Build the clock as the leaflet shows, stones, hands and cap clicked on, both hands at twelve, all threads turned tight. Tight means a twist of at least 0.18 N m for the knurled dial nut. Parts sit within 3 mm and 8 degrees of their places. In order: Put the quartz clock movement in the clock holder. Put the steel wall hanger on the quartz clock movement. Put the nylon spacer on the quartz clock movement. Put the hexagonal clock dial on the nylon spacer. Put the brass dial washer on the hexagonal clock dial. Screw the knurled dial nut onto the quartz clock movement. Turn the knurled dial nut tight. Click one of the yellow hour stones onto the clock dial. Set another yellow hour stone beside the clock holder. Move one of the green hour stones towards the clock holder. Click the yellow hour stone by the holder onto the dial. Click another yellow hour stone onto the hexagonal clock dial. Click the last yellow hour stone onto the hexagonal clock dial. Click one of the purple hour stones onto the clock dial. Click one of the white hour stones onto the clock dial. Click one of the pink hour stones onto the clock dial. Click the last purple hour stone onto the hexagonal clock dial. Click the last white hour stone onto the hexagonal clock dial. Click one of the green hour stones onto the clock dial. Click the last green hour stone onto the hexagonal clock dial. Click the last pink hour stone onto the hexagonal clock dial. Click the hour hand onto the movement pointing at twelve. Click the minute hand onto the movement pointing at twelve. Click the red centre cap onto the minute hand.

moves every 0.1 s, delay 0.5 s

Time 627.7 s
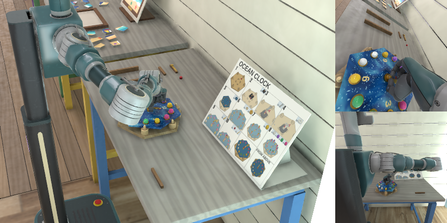C533 R481750637500600500515500599000t517536605i520554607m507545563r490544556l478541551e468679535

hold
R496500500
R496499500500499500500
R496499501500493500500
R496499501500487500500
R496500502500483500500e506497504
R496500502500482500500e507496504
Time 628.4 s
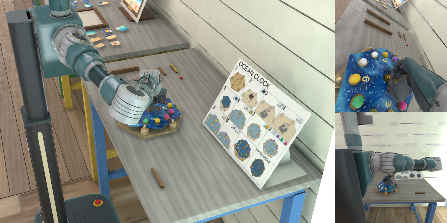C533 R480750637500600500515500599000t517536606i520554607m507545563r490544556l478541551e468679535

R496500502500482500500
R496500501500482500500
R496500501500482500500
R496500501500483500500
R496501501500489500500
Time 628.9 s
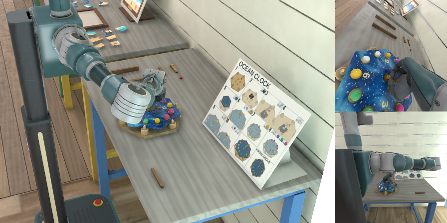C533 R480749638500600500494500600000t516536606i520553607m507545563r490544556l478541551e470678537

R497502500499495500500
hold
hold
hold
hold
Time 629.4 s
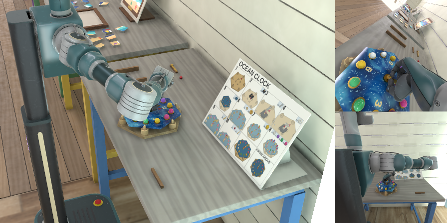C533 R480750638500600501467500595000t516536606i520553607m507545563r490544556l478541551e474679540

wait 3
R497502499500501500500
R497503499500502500500
R497505499
R496507499
R496509499
R496511499
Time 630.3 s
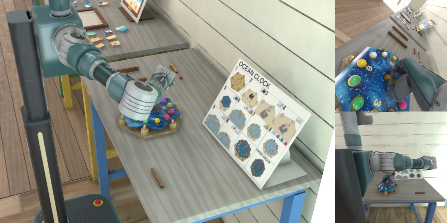C533 R480750638500600500466500594000t516536606i520553607m507545563r490544556l478541551e475679540

Rt503510496i501492497
R496509498
R496504498
R496498498
R496497499
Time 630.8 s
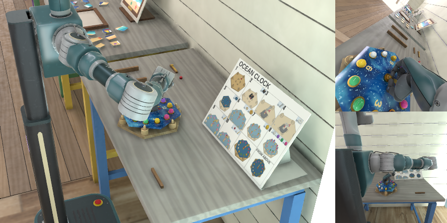C533 R480751639500600500468500595000t516535605i520553605m507545563r490544556l478541551e474679540

R496499499
R497501499t502505497
R497502499t501502499i500495497m500500501r500499501
Rt501500500i500497498m500500503r500498502l501500502
R497502499m500499504r500498503l501499503
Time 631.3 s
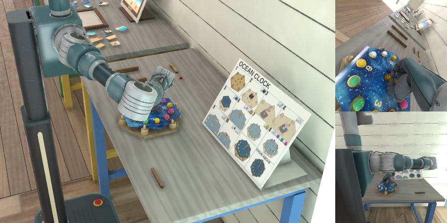C533 R480750638500600500468500595000t517538605i520553607m507545563r490544556l478541551e474679540

hold
Rm499500503r500500503l500499502
Rr500500502
Rm500500502l500500501
Rt501500501i500496498
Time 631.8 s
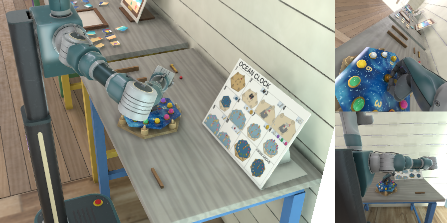C533 R480750638500600500468500595000t516537605i519553607m507544565r490542558l479541553e474679540

hold
hold
R498501499500502500500r500500501l501500501
R498501499500503500500i501496498m500500501
hold
R498501499500501500500
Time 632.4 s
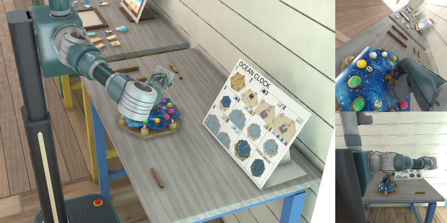C533 R480750638500600500468500595000t516537605i519553607m507544569r490541561l478540555e474679540

hold
hold
hold
hold
hold
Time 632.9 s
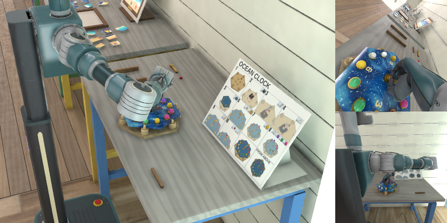C533 R480750638500600500471500596000t516537605i519554607m507544570r490541562l479540556e474679540

R498500500i500498499
R498499500t501500500i500499500
Rt500499500i500501500
Rt500498500i500502500
Rt500497501i500502500
Rt500496502i500503500
R498498501500498500500t500490501i499511500m500500502r500500502l500500501
R497497501500496500500i498511500m500500503l500500502
R497497500500496500500t501496499i498507500m500500503
